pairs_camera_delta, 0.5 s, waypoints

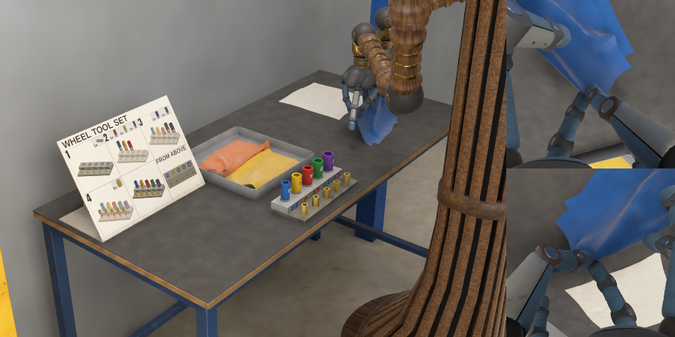R 468 -277 2783, 1 88 48, -92 -18 34, 0, tips 0 -9 175, 115 0 177, 0 8 173, -116 0 177. L 369 -193 2636, 1 88 47, 95 14 -29, 0, tips 0 2 180, 116 0 177, 0 -13 182, -116 0 177. Base. Camera 1166, 0 -88 -47

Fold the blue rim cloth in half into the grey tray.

R: position x=-1 y=-59 z=-35 rotation rx=+0.0 ry=-1.0 rz=-0.1 grip=+1 thumb thumb_x=+0 thumb_y=+16 thumb_z=-11 index index_x=+1 index_y=+0 index_z=+0 middle middle_x=+0 middle_y=-22 middle_z=-16 ring ring_x=+0 ring_y=+0 ring_z=+0 | L: position x=-5 y=-61 z=-36 rotation rx=-0.1 ry=+0.2 rz=-0.4 thumb thumb_x=+0 thumb_y=-28 thumb_z=-18 index index_x=+0 index_y=+0 index_z=+0 middle middle_x=+0 middle_y=+42 middle_z=-32 ring ring_x=+0 ring_y=+0 ring_z=+0 | base forward=+0 left=+0 turn_left=+0.0
